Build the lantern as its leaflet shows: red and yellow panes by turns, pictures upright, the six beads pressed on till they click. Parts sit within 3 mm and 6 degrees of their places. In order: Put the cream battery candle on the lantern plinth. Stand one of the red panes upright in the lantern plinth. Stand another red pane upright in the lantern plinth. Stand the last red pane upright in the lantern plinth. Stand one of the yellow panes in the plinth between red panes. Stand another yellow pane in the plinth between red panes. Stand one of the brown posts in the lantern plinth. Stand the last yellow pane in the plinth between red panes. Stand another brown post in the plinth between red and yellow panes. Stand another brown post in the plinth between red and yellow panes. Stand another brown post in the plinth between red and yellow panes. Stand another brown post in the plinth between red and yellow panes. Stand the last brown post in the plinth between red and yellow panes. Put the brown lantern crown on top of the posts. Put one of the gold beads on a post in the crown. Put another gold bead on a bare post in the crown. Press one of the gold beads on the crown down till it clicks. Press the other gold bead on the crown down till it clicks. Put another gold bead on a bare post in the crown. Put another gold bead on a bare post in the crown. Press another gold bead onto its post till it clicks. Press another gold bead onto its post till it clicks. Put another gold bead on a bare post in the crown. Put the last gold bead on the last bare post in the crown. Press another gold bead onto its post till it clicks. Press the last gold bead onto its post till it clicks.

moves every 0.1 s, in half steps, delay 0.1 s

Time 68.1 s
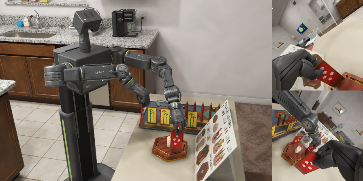C526 R508674563504600499598496480002t512532605i517546605m504546605r492534556l482533550e412625542 L550709553504599484476517596002t513470604i518455606m504456606r492466556l482467550e533658656

hold
hold
L497498503
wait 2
L497500503
L497504503
L497510503
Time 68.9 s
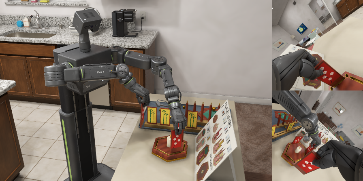C526 R508674563504600499598496480002t512532605i517546605m504546605r492534556l482533550e412625542 L550709553504599484476517596002t513470604i518455606m504456606r492466556l482467550e533658656

L497512503
L497512503
L497510503
L499512501
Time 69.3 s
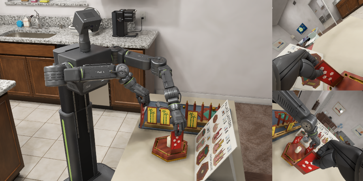C526 R508674563504600499598496480002t512532605i517546605m504546605r492534556l482533550e412625542 L550711553504599484476517596002t513470604i518455606m504456606r492466556l482467550e533659656

L499512501499500501500
L497498503500500500500t498496500i500492501m499498499
Lt498494500i499492501m499497499
Lt498492499i498492501m499496498
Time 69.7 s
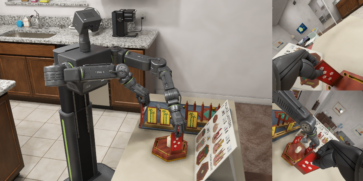C526 R508674563504600499598496480002t512532605i517546605m504546605r492534556l482533550e412625542 L550713553504599484476517596002t513469605i518454606m504455606r492466556l482467550e532660656

L497496503t499491498i499499499m500500497
Lt500493498i500505498m500504497
Lt500496498i501509497m501506497
hold
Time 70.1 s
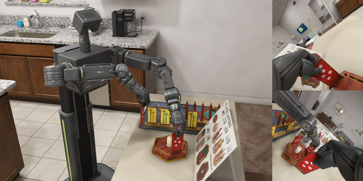C526 R508674563504600499598496480002t512532605i517546605m504546605r492534556l482533550e412625542 L550711553504599484476517596003t511464604i517448607m503450604r492466556l482467550e533659656

L497492503
L497482503
L497478503
L497484503499500501500
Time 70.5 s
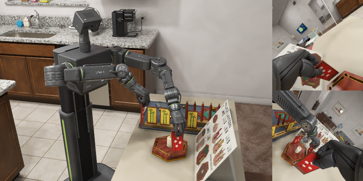C526 R508674563504600499598496480002t512532605i517546605m504546605r492534556l482533550e412625542 L550711553504599484476517596003t511467605i518452606m503452604r492466556l482467550e533659656

hold
hold
L499498501501500501500
L499498501510500504500
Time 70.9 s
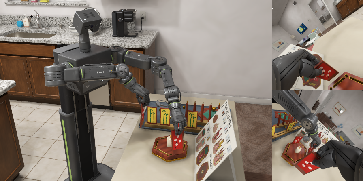C526 R508674563504600499598496480002t512532605i517546605m504546605r492534556l482533550e412625542 L550709553503599483476517596002t511467605i518452606m503452604r492466556l482467550e533658656

L499498501519498506500
L499498501526498507500
L497498500526498507500
L496498502519498506500
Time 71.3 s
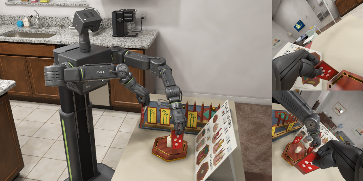C526 R508674563504600499598496480002t512532605i517546605m504546605r492534556l482533550e412625542 L550709553500600492475508596002t511467605i518452606m503452604r492466556l482467550e531657653

hold
hold
hold
hold
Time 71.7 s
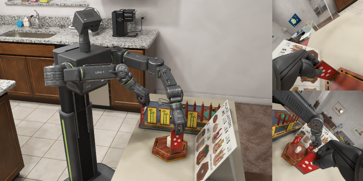C526 R508674563504600499598496480002t512532605i517546605m504546605r492534556l482533550e412625542 L549709553498600501474499596002t511467605i518452606m503452604r492466556l482467550e529657649

L497502503
L497508503503498500500
L497512503
L497512503
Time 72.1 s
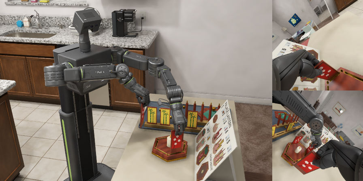C526 R508674563504600499598496480002t512532605i517546605m504546605r492534556l482533550e412625542 L549710553498600501473499596002t511467605i518452606m503452604r492466556l482467550e528657649

L497512503
L497512503
L499512504
L500510503
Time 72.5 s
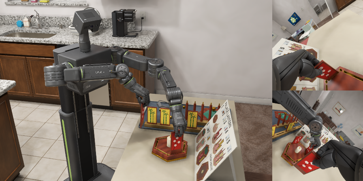C526 R508674563504600499598496480002t512532605i517546605m504546605r492534556l482533550e412625542 L549712553498600502473498596002t511467605i518452606m503452604r492466556l482467550e528659648

L500510503
L497510503
L497512503
L497512503
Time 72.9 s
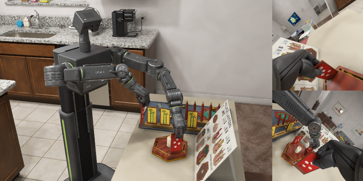C526 R508674563504600499598496480002t512532605i517546605m504546605r492534556l482533550e412625542 L549714553498600502473498596002t511467605i518452606m503452604r492466556l482467550e528660648

L499512504
L499510504
L497506503
L497502503
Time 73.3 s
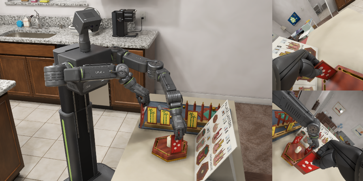C526 R508674563504600499598496480002t512532605i517546605m504546605r492534556l482533550e412625542 L549717554498600502473498596002t511467605i518452606m503452604r492466556l482467550e527661647

hold
hold
Lt500499500i500501500m500502499
L497496503t501500500i500500501m500500501
Lt500501500i500499500m500499500
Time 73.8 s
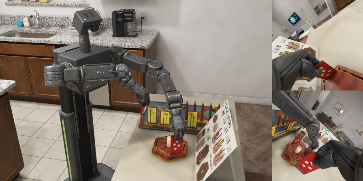C526 R508674563504600499598496480002t512532605i517546605m504546605r492534556l482533550e412625542 L549717553498600502473498596003t511468605i518452606m503452604r492466556l482467550e527661647

L499492501t500501500i500498500m500498500
L500476503t500502499i500497499m500497499
L497456506t500503500i500497500m500497500
L490436520500508500500t500510500i500492500m500490501e517464523
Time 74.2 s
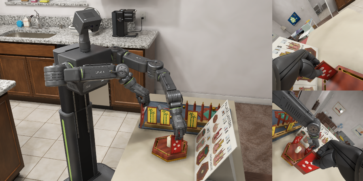C526 R508674563504600499598496480002t512532605i517546605m504546605r492534556l482533550e412625542 L549715553498600502473498596007t511469605i518449606m503450603r492466556l482467550e527660647

L480430541500518500500t501510500i501492500m501490501e531460544
L470446567500530500500m502493501e542470567
R500502506 L461468589500540500500m502499501e546488587
R508514509 L456484600499544501500i501499500e543500602
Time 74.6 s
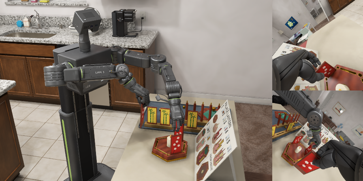C526 R508674563504600499598496480002t512532605i517546605m504546605r492534556l482533550e412625542 L546705560499600502484498599026t512479605i519441606m504440605r492466556l482467550e532654655

R516532515 L452490605499548501500e535504601
R531560522500500497500 L452492605499548501500
R543584530 L452494605501548501500
R550602537500498494500 L452494605501548501500
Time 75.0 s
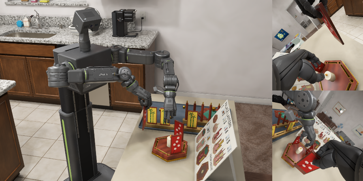C526 R512680565504600499598496480002t512532605i517546605m504546605r492534556l482533550e416626542 L538703578500600501511499599026t512480604i520441606m505441605r492466556l482467550e539654672

R556608539500498494500 L451492603501548501500
R555606541500498494500 L451492603500550500500
R552602538500500494500e571560523 L451492603499550501500
R541584532500500494500 L451492603500550503500e499506577
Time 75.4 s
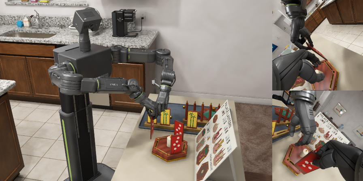C526 R521698572506600499598494481002t512532605i517546605m504546605r492534556l482533550e428635544 L530702595501600500538499592026t512480604i520441606m505441605r492466556l482467550e541655688

R530562524 L453494600501548501500e497500567
R515534513 L458494586501540501500
L466494568501532501500
L477496541501520501500
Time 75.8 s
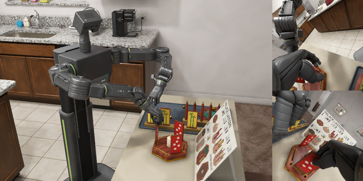C526 R527709576508600499598492481002t512532605i517546605m504546605r492534556l482533550e436643547 L523701611501600500561500579026t512480604i520441606m505441605r492466556l482467550e541656701

hold
hold
hold
hold
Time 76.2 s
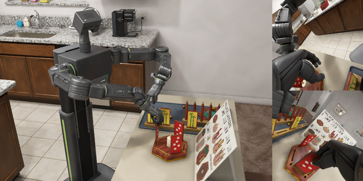C526 R527709575508600499598491481002t512532605i517546605m504546605r492534556l482533550e436643547 L521701615500600500566500575026t512480604i520441606m505441605r492466556l482467550e540656704

hold
hold
L497498500
R496498499
L497498497
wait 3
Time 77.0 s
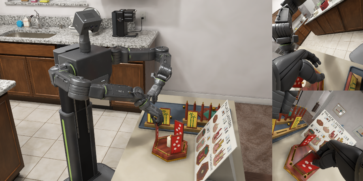C526 R527709575508600499598491481002t512532605i517546605m504546605r492534556l482533550e436643547 L521701614500600500566500575026t512480604i520441606m505441605r492466556l482467550e540656704

hold
R497500500
R497506500
R497510500
R497512500
R497512500
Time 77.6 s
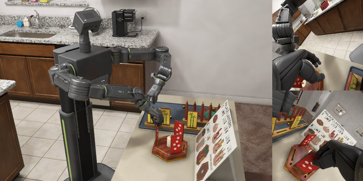C526 R527710575509600499598491481002t512532605i517546605m504546605r492534556l482533550e436644547 L521701614500600500566500575026t512480604i520441606m505441605r492466556l482467550e540656704

R497512500
R497512500
R497512500
R497512500
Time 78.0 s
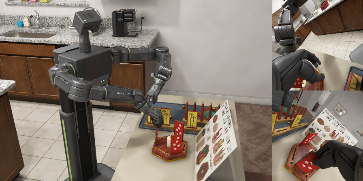C526 R527712575508600499598492481002t512532605i517546605m504546605r492534556l482533550e436646547 L521701614500600500566500575026t512480604i520441606m505441605r492466556l482467550e540656704

R497512500
R496512502
R496512502
R497512500
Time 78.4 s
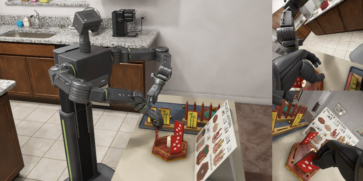C526 R527714575508600499598492481002t512532605i517546605m504546605r492534556l482533550e436647547 L521701614500600500566500575026t512480604i520441606m505441605r492466556l482467550e540656704

R497510500
R499508501
hold
hold
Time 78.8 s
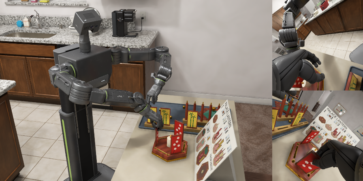C526 R527717575508600499598492481002t512532605i517546605m504546605r492534556l482533550e436649547 L521701614500600500566500575026t512480604i520441606m505441605r492466556l482467550e540656704

R497500500
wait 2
Rt499501500i500499500m499500500
R497498500t499500500i500500501m500499500
R497496500t500499500i500501500m500501500
R497492500t500499500i500501500m500502500
R497476500t500498499i500502499
